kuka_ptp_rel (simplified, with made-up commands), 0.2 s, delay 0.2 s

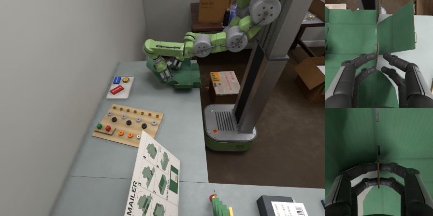R joints -18 -23 39 86 144 91 81, 506 -102 45, 46 -1 -89, 1 100 -1, 0, tips 19 -8 129, 18 7 129, -18 6 130, -18 -8 130. L joints -8 31 32 30 113 161 28, 530 116 104, -42 0 -91, 0 100 0, 14, tips 19 17 145, 18 -14 144, -18 -14 144, -18 14 144. Torso joints 718. Base. Camera 450 1085 852, 11 -67 -73, -99 -7 -8

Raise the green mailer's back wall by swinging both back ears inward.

R: PTP_REL {A1 -0.17, A2 -0.41, A3 -0.05, A4 0.46, A5 -0.10, A6 -0.41, A7 0.45}
R: SET_thumb({thumb_x -0.7, thumb_y -1.1, thumb_z 1.0})
R: SET_ring({ring_x 0.0, ring_y 0.8, ring_z -1.0})
L: PTP_REL {A1 -0.03, A2 -0.46, A3 0.69, A4 -0.09, A5 -0.23, A6 0.25, A7 -0.19}
L: GRIP(26.0)
